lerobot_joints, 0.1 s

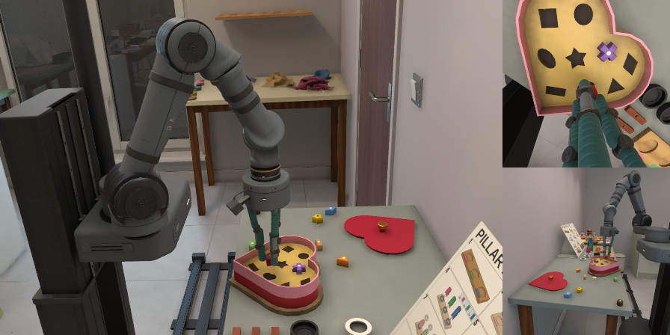R joints 68 -95 19 132 -8 32 -67, 362 -21 97, 1 1 -100, 100 -8 1, 22. Torso joints 744. Base. Camera 404 -950 696, -7 92 -38, 100 6 -6
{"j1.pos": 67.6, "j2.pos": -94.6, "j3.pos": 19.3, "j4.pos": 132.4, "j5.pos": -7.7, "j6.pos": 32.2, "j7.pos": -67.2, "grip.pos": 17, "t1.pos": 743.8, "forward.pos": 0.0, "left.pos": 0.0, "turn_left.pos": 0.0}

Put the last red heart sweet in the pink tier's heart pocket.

{"j1.pos": 68.6, "j2.pos": -94.6, "j3.pos": 20.2, "j4.pos": 133.8, "j5.pos": -7.6, "j6.pos": 30.0, "j7.pos": -68.7, "grip.pos": 15, "t1.pos": 743.8, "forward.pos": 0.0, "left.pos": -0.2, "turn_left.pos": 0.0}
